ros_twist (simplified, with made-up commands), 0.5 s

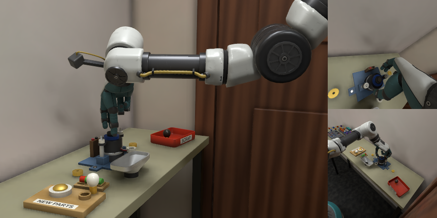R 536 -451 88, 1 0 -100, 32 -95 0, 63, tips 15 9 124, 23 86 125, 6 87 125, -10 40 66, -21 39 60. Base. Camera 412 359 284, -1 -98 -18, -100 1 0

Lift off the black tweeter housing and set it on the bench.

twist: {linear: {x: 0.000, y: -0.001, z: -0.032}, angular: {x: 0.00, y: 0.00, z: 0.00}}
gripper: {position: 0.058}
thumb: {thumb_x: 0.000, thumb_y: 0.001, thumb_z: 0.000}
index: {index_x: 0.000, index_y: -0.002, index_z: 0.000}
middle: {middle_x: 0.000, middle_y: -0.005, middle_z: 0.000}
ring: {ring_x: 0.000, ring_y: 0.000, ring_z: 0.000}
little: {little_x: 0.000, little_y: 0.000, little_z: 0.000}
cmd_vel: {linear: {x: 0.000, y: 0.000}, angular: {z: 0.000}}
